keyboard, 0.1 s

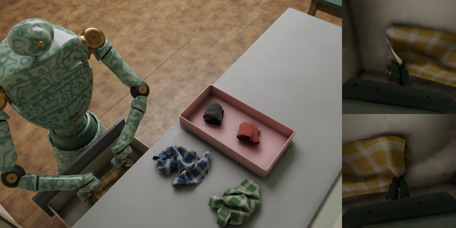R -476 1461 611, -17 97 14, -65 0 -76, 6. L -338 1460 772, -17 97 15, -64 1 -76, 4. Base. Camera 2047, -5 80 60, 100 6 0

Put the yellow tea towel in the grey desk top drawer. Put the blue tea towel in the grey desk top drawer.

R> f2 L> f2
